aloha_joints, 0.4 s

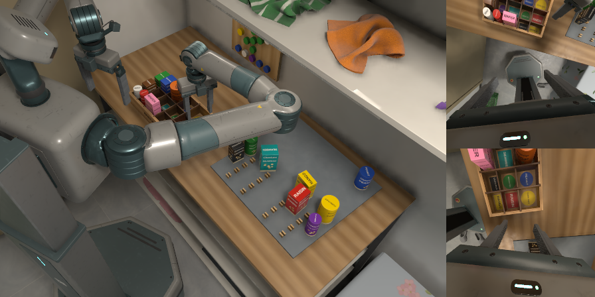R joints 84 44 -85 125 -93 93 29, 493 -186 154, 0 0 -100, 78 -63 0, 72. L joints 110 11 -72 137 -61 90 -51, 284 11 339, 0 0 -100, 0 -100 0, 128. Torso joints 694. Base. Camera -333 -711 1177, 55 28 -79, 46 -89 0
[1.918, 0.195, -1.258, 2.388, -1.066, 1.569, -0.895, 1.00, 1.475, 0.764, -1.491, 2.176, -1.627, 1.618, 0.514, 0.56, 0.694, 0.000, 0.000, 0.000]

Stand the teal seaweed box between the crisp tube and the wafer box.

[1.919, 0.196, -1.257, 2.387, -1.063, 1.571, -0.897, 1.00, 1.456, 1.035, -1.488, 2.175, -1.631, 1.592, 0.396, 0.56, 0.693, 0.000, 0.000, 0.000]
